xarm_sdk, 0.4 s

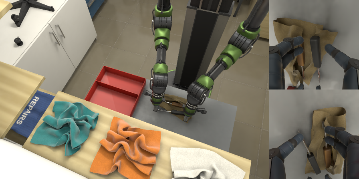R 448 -108 52, -21 4 -98, -98 -1 21, 42, tips 0 -30 145, 12 29 147, -12 29 147. L 448 67 55, -21 -3 -98, 98 -1 -20, 42, tips 0 30 145, 12 -29 147, -12 -29 147. Base. Camera 951 33 1183, -42 -24 -88, -38 92 -8
right.set_servo_cartesian([447.9, -108.1, 52.0, 167.7, 2.2, -90.1])
right.set_gripper_position(282)
right.move_thumb(0.0, -30.1, 145.4)
right.move_index(11.5, 28.9, 146.6)
right.move_middle(-11.5, 28.7, 146.8)
left.set_servo_cartesian([448.5, 67.3, 54.6, -168.2, 2.0, 90.1])
left.set_gripper_position(284)
left.move_thumb(0.0, 30.2, 145.2)
left.move_index(11.5, -29.0, 146.8)
left.move_middle(-11.5, -29.1, 146.9)
base.move(0.0, 0.0, 0.0)

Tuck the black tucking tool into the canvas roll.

right.set_servo_cartesian([457.5, -108.6, 62.0, 165.1, 2.1, -90.0])
right.set_gripper_position(371)
right.move_thumb(0.0, -37.1, 145.4)
right.move_index(11.5, 34.7, 146.5)
right.move_middle(-11.5, 35.8, 146.8)
left.set_servo_cartesian([457.3, 66.6, 64.2, -165.4, 2.1, 90.1])
left.set_gripper_position(376)
left.move_thumb(0.0, 37.5, 145.2)
left.move_index(11.5, -36.2, 146.8)
left.move_middle(-11.5, -36.3, 146.9)
